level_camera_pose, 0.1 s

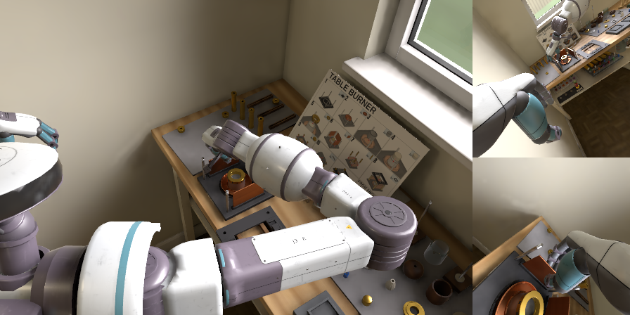R -43 1006 902, 24 94 23, -58 -5 82, 16, tips 21 40 153, 33 76 155, 9 77 154. L -543 843 754, 0 100 1, -87 0 -48, 58, tips 21 -19 153, 30 -97 154, 6 -97 155. Base. Camera 1100, 0 75 66, 100 0 0
R489751476524594523442495582016t500500500i500500500m500500500 L364711438500600501413500452058t500500500i500500500m500500500 B500500500

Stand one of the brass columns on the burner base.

Rm500499500 Lm500500499
